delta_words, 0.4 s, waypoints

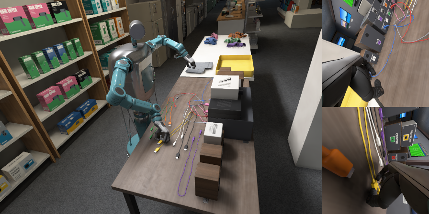R -104 827 906, -36 78 -52, 82 0 -58, 14, tips 17 26 107, 17 67 107, 7 43 74. L 219 666 1727, 20 96 19, -69 0 73, 9, tips 18 -30 106, 18 -64 108, 6 -43 74. Base. Camera 830, -6 52 85, 99 12 0

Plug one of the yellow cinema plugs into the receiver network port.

R left 1 down 1 tipaway 0 close 6t500505500i500496501m500500500 L right 0 open 1t500500500i500500500m500500500 B500500500
